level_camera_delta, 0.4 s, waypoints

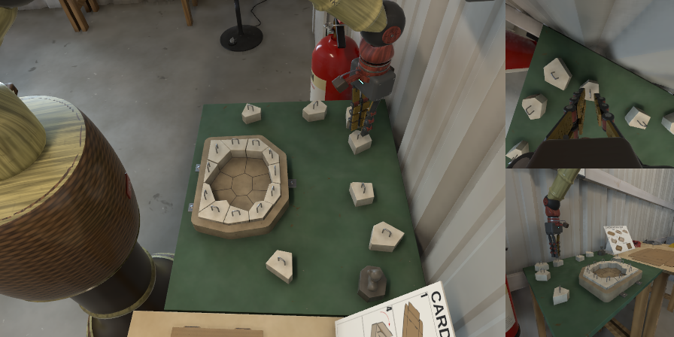R 206 703 646, 0 100 0, 44 0 -90, 18. Base. Camera 780, -7 80 60, 100 9 0

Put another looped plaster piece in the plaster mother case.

R500523500500499500482 B500500500
